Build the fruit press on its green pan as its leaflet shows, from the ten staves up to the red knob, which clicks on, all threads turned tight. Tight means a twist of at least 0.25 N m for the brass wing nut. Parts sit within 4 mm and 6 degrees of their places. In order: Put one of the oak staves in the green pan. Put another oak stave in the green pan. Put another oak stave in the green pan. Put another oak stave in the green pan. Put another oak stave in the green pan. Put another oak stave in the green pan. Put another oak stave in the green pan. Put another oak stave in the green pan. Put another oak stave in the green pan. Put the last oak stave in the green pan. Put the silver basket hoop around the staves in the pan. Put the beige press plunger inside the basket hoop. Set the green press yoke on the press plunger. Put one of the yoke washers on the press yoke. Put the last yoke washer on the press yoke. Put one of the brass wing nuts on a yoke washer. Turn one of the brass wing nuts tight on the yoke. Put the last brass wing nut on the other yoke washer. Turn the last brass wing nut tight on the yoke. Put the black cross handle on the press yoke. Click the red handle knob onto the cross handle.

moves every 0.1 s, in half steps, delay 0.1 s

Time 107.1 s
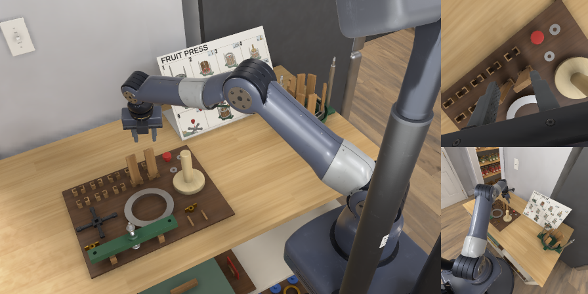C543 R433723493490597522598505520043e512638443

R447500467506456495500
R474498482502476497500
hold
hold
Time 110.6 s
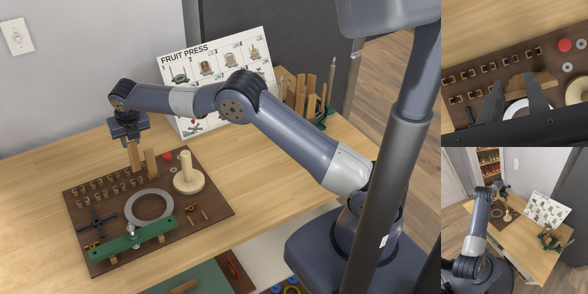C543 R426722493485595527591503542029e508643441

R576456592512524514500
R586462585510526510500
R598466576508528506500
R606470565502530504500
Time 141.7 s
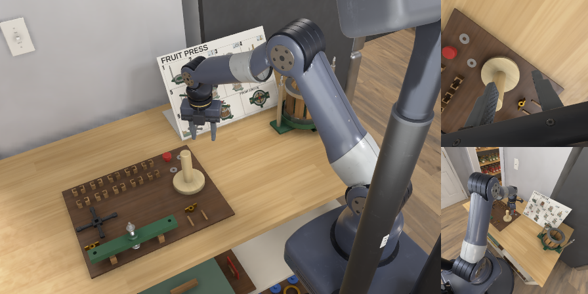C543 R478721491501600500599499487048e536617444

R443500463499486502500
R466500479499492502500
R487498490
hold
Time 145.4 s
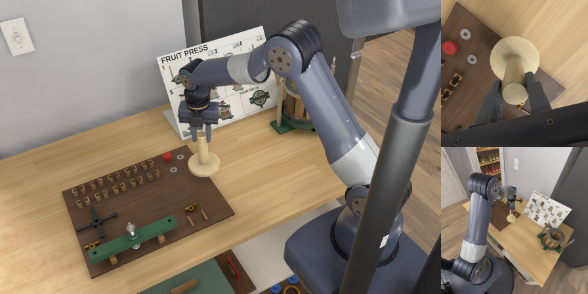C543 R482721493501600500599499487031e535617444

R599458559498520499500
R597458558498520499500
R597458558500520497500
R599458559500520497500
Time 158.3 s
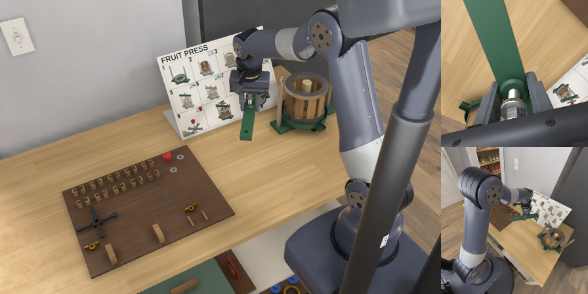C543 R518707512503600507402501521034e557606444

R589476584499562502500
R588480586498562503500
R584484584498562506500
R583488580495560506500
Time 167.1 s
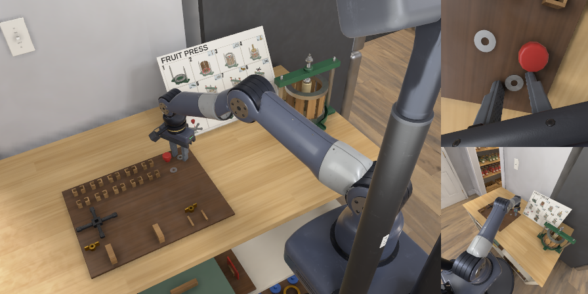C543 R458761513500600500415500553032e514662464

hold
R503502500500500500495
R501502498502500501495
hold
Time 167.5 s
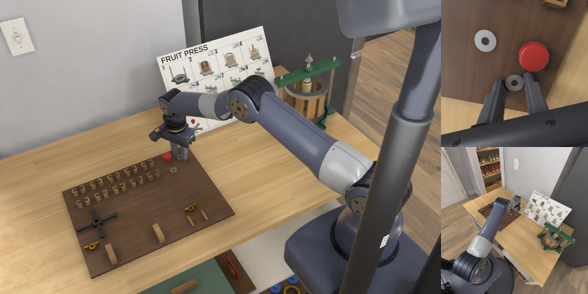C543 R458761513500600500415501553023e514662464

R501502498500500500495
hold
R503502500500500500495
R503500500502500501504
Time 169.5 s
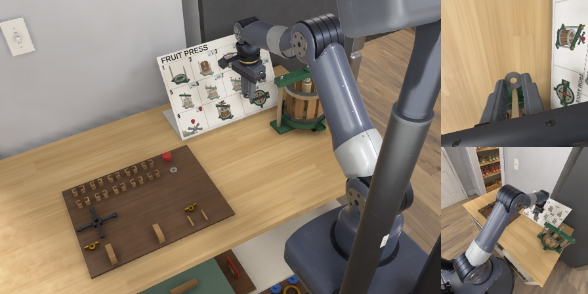C543 R519715539500600500439500579022e551624466

R606440542501518498500
R602450539501518498500
R585464534500514500500
R563480524500510500500
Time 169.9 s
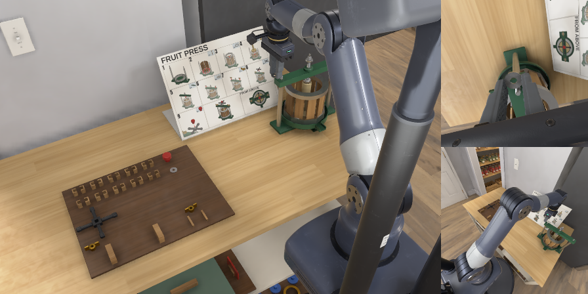C543 R541703548500600501451499587022e562621468

R533492510
hold
hold
hold
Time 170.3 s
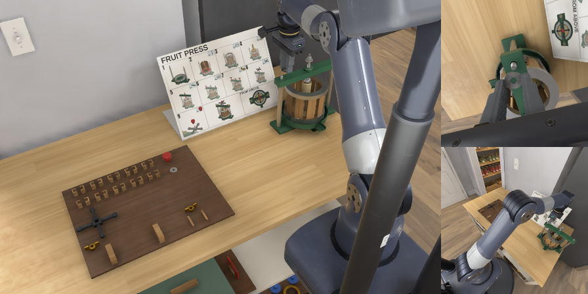C543 R547701550500600500453500588022e566622469

hold
hold
R500500497
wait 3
R492510497
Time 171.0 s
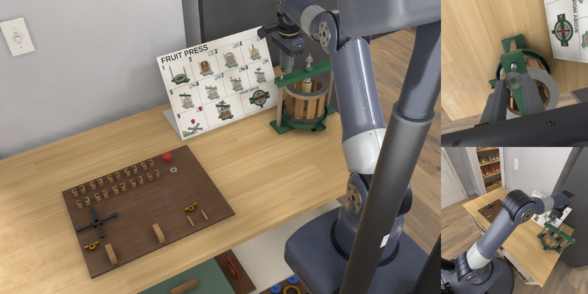C543 R547702550500600500453500588022e566622469

R485520496
R490520497
R498514499
R501510498
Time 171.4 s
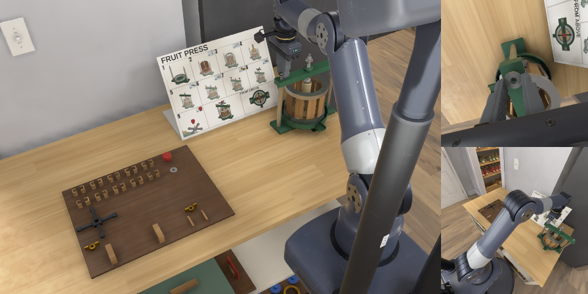C543 R545705550500600501453500588022e565623470

R502510497
R502514497
R501516498
hold
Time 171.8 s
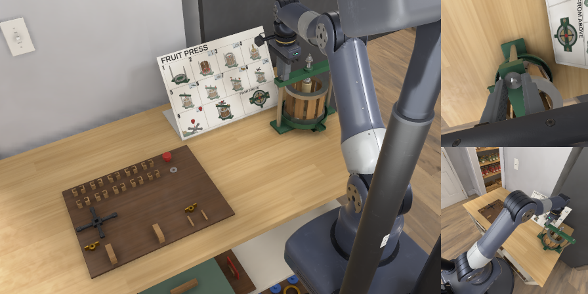C543 R545709550500600500453500588022e565623470

R501502498
hold
hold
R501498498500500500510
hold
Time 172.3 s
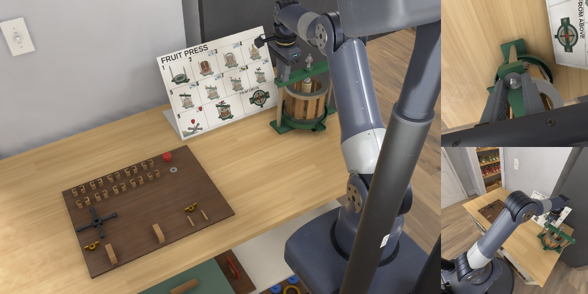C543 R545709550500600500453500588022e565624471

hold
hold
R501488498
R500470497
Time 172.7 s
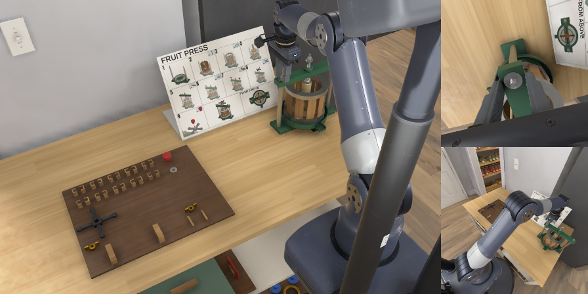C543 R545709550500600500453500588032e565624471

R493466492500498500500
R479482484500496500500
R457506474500492500500
R432526460500484500500
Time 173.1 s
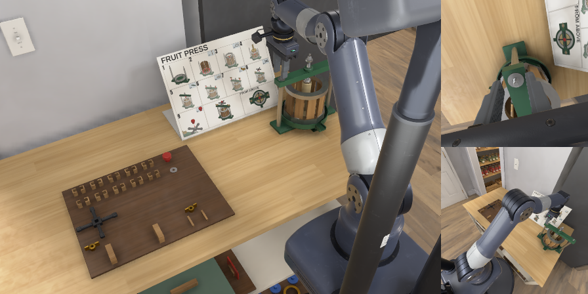C543 R541705548500600500451500587032e564622469

R414540451500480500500
R408548449500480500500
R405552446500480500500
R403554445499480502500
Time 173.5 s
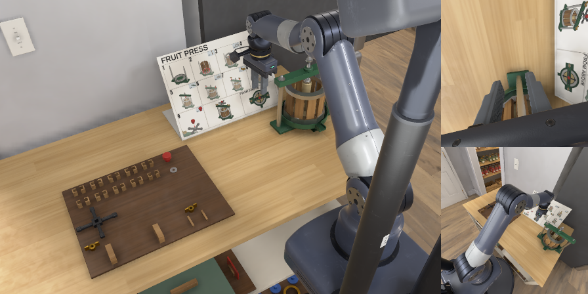C543 R522714537500600500439500579032e556622465

R406552445499480502500
R408552446500478500500
R405552446502478501500
R407552447500480503500
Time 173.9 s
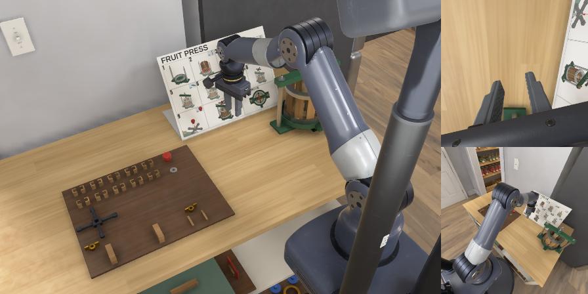C543 R501726525501600500427500568032e544625463

R405554446499480502500
R407552447500478500500
R406554445500478500500
R408552446500480503500
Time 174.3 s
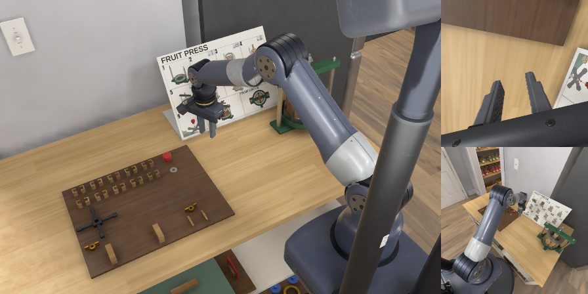C543 R480739514501600500417501555032e531633461

R408552449500480503500
R407552447500480500500
R420544453500482500500
R443532466500486503500
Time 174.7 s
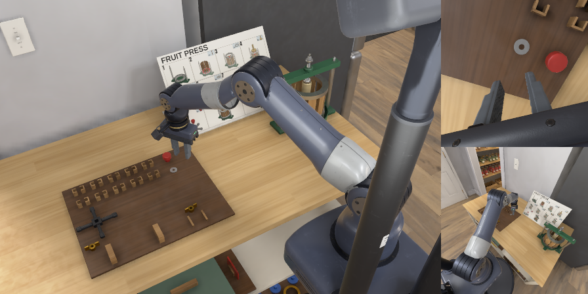C543 R459751502501600500409501542032e517645457

R468518480500492503500
R487508490
R498498499
hold
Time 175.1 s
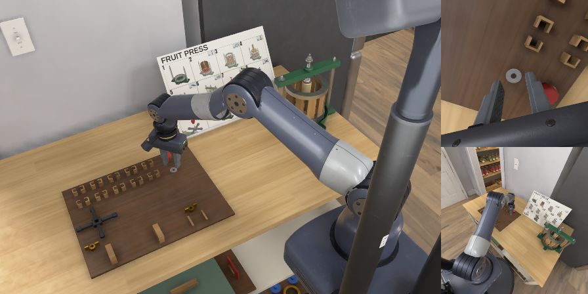C543 R453754498500600500407500537032e512651455

hold
hold
hold
R504498501
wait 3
R503514500
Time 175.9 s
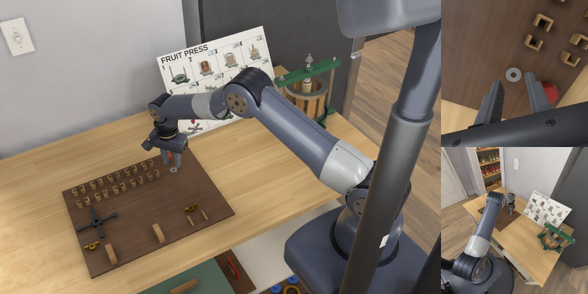C543 R453754499500600500407500538032e512651455

R504532498
R504534498
R503524500
R503512500
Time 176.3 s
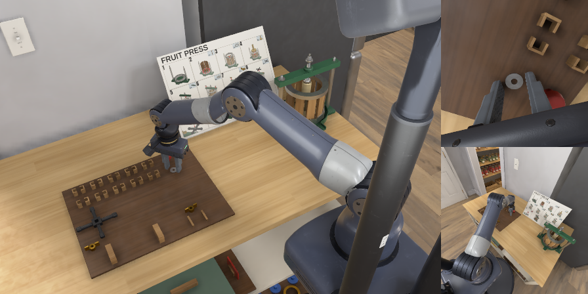C543 R453760498500600500407500538032e511654456

R503504500
hold
hold
R503502500500500500495
hold
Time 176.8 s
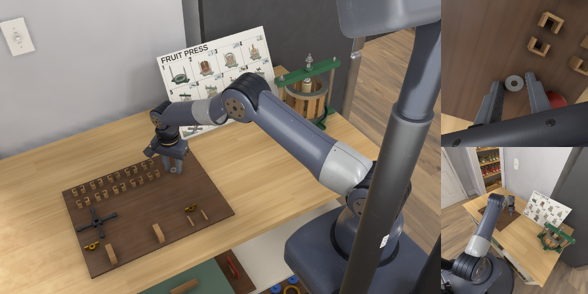C543 R453761498500600500407500538031e511656456

R501502498502500501495
hold
R500502500500500500495
hold
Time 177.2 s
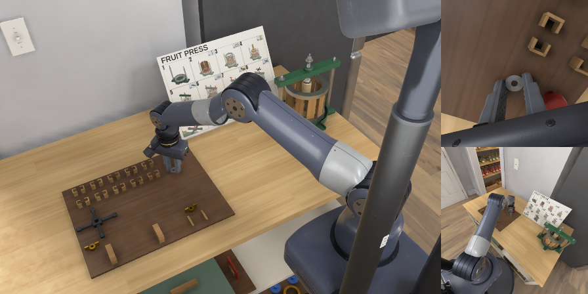C543 R453761498500600500407500538022e511656456

R503502500502500501495
hold
R503496500500500500495
R503484500
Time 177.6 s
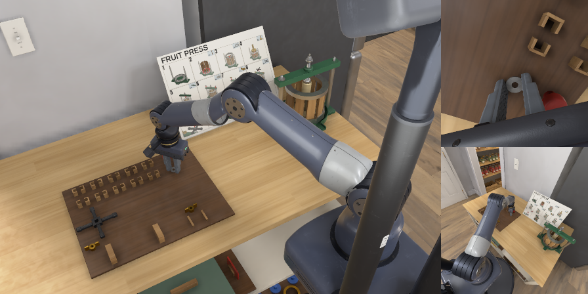C543 R453761498500600500407500538022e511656456

R512468504500502500504
R529456508502506501500
R556452519500512503500
R588448530500518500500
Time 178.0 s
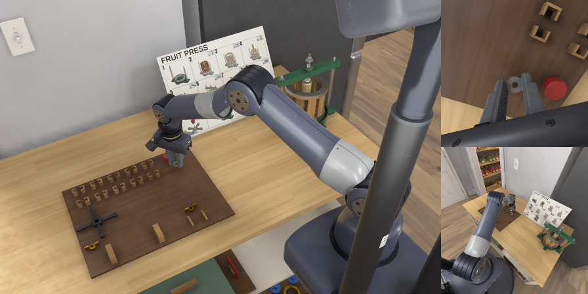C543 R457754500500600501409500540022e513650456

R609450539498522499500
R613454540498524499500
R615454541500524500500
R616454540501524498500
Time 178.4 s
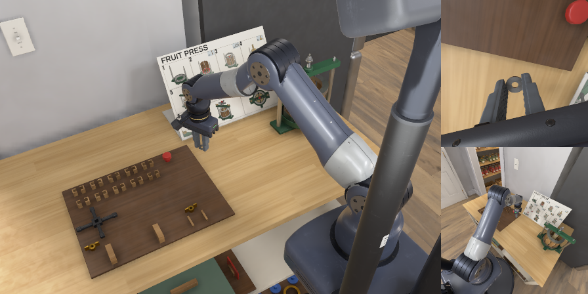C543 R480744509500600500417500556022e527635459

R616454540500524497500
R616454540500524497500
R616454540500524497500
R613454540500524497500
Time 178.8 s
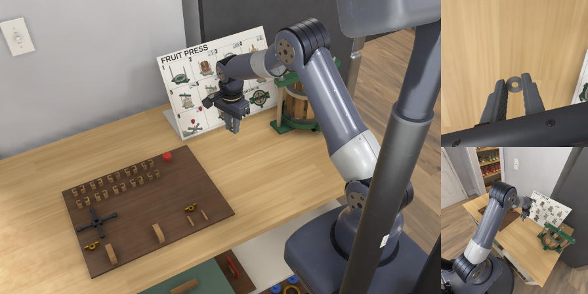C543 R505734518500600500428500570022e542624461

R613454540498524499500
R615454541500524500500
R614454543501524498500
R612454544501524496500
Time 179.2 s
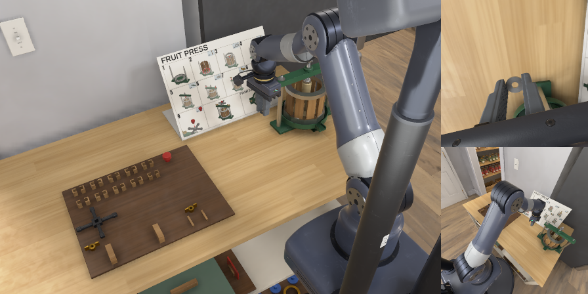C543 R530724527501600499443501582022e556618462

R613454547501524496500
R614454546501524496500
R613454547501524496500
R610454550501524493500
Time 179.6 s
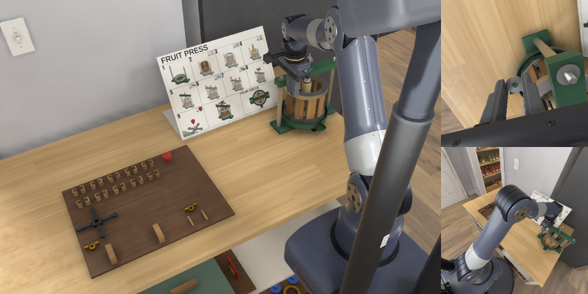C543 R555714538503600499459502591022e567616463

R603454557501524496500
R589456564501520498500
R559462564502516504500
R526472558503510510500
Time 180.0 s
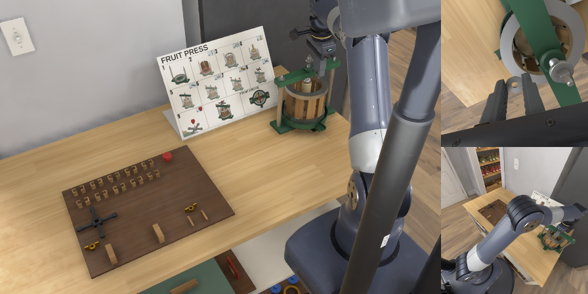C543 R576704552505600499474502597022e577620469

R506482541
R499492517502502504500
R499498502502500501500
hold
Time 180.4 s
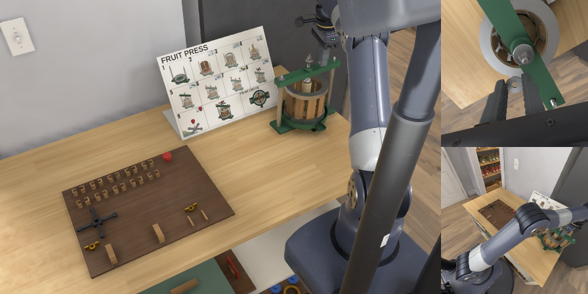C543 R577702559500600500478500598022e579626475

R500498497500500500500
B500495500
B500483499
B500468498
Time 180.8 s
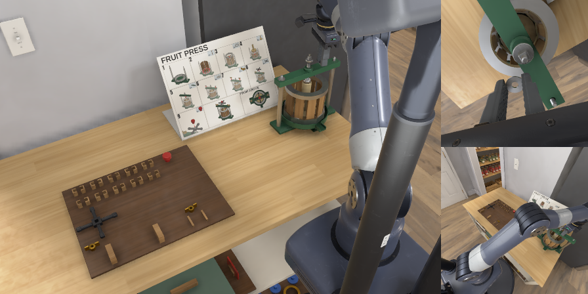C543 R578701559500600500478500597022e580626475

B500457498
B500457498
B500465498
B500481499
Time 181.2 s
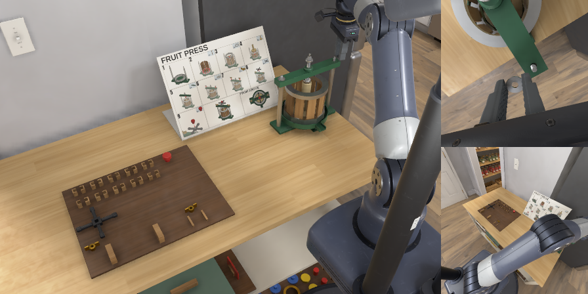C543 R596702568500600500478500598022e595626483

hold
hold
hold
hold
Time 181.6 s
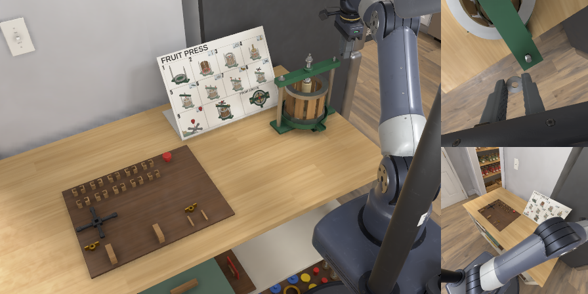C543 R598701569500600500478500598022e599626485

hold
hold
R500498500
R493498509
R485500519
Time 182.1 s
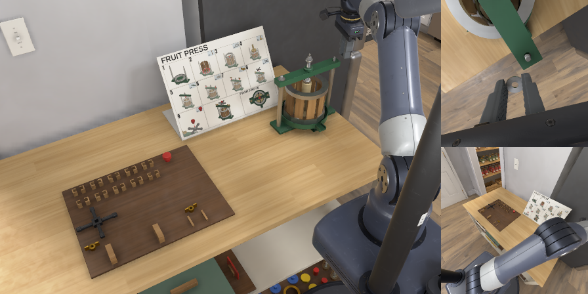C543 R598701570500600500478500598022e599626485

R484502523
R487500520
hold
R499498502
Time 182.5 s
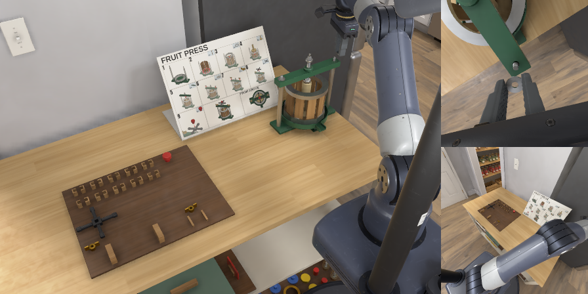C543 R595702574500600500478500598022e598632490

hold
hold
hold
hold
R498498496
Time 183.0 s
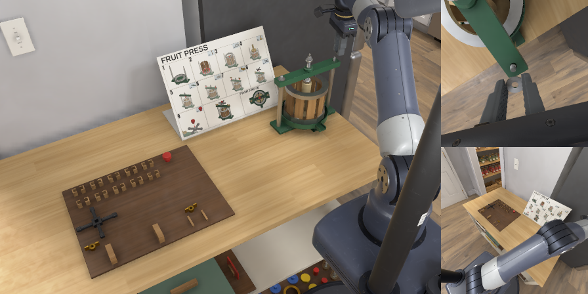C543 R595702575500600500478500598022e598632490

hold
hold
hold
R489510494
R479518494
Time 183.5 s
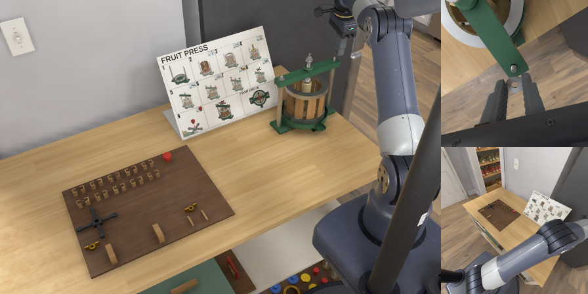C543 R594702575500600500478500598022e597632490

R482518496
R494514498
R500512497
R501510498
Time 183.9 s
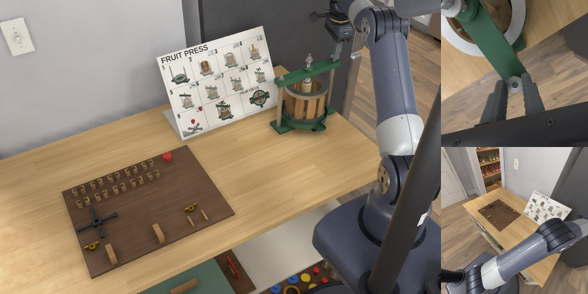C543 R591706574500600500478500598022e596632490

R501516496
R501518496
hold
R500502497
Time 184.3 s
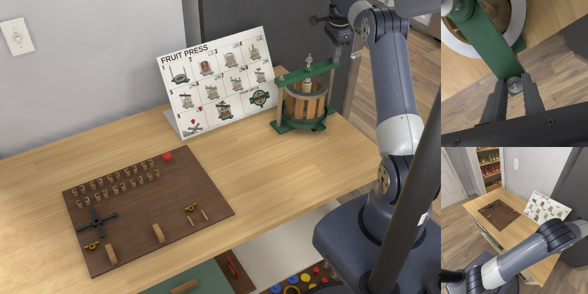C543 R591709574500600500478500598022e596633490

hold
hold
R500500497500500500510
hold
hold
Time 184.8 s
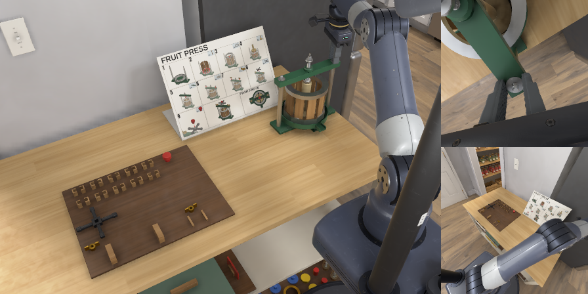C543 R591710574500600500478500598027e596633491

hold
R501488498
R501470498
R497462488502494501500
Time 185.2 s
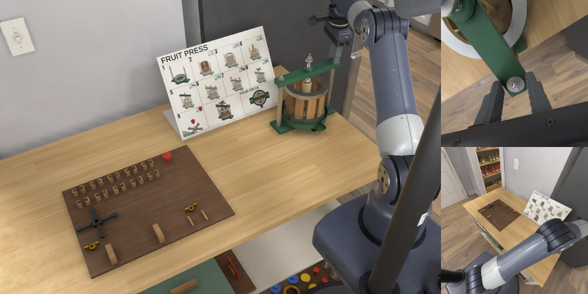C543 R591708574500600500478500598032e596633491

R486470469500482500500
R469484445501464498500
R452496422501444498500
R438504404500430497500
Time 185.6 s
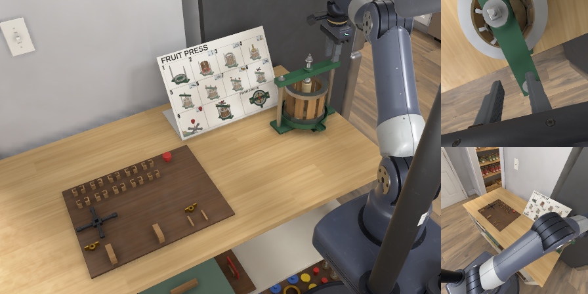C543 R586703566500600501458500591032e594625484

R432512399500426497500
R423520400500424497500
R421524406498426499500
R419528412497426500500
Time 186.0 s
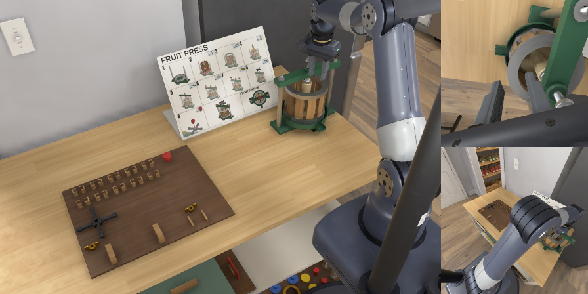C543 R570706544502600502416501554032e588612469

R416532416497428500500
R410538420497430500500
R409540422499430502500
R409540424499430502500
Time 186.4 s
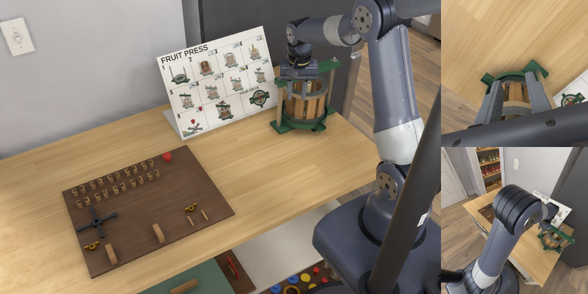C543 R551714526501600501400501502032e581608461

R409540424499430502500
R411540423499430502500
R412538421500430500500
R412538424500430500500
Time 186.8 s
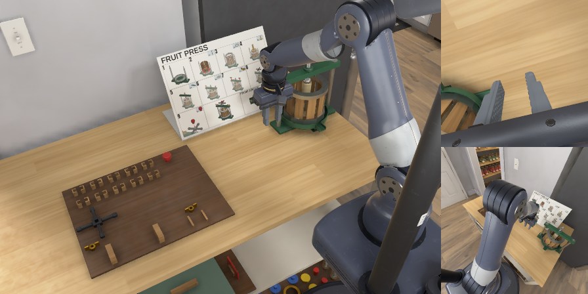C543 R531723508500600501414501449032e572609456

R412538424497430500500
R412538421497430500500
R410536420500430500500
R412536421500430500500
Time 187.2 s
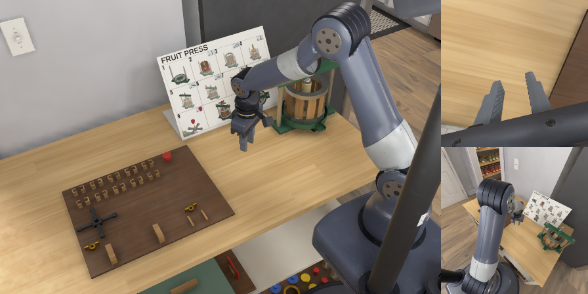C543 R511732491501600500453501412032e559613452

R411538423499430502500
R411538423499430502500
R412538424499432502500
R412538424499430502500
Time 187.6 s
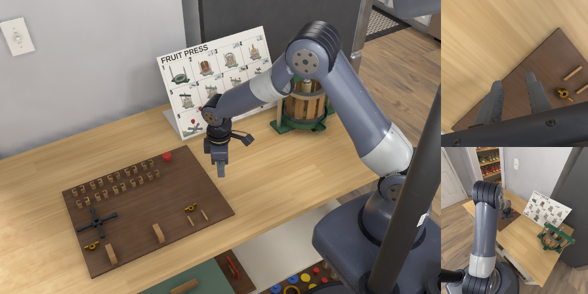C543 R491741474501600500506500400032e545620446

R414536425499432502500
R425532434499440502500
R444524451502456501500
R467512471502472501500
